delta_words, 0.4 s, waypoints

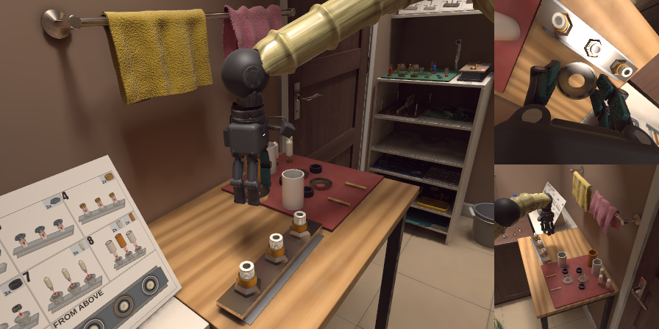R -7 317 588, 1 100 1, -35 1 -94, 65. Camera 1315, -2 41 91, 100 6 0

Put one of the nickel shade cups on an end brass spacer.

R left 17 down 24 near 108 tipaway 0 close 10
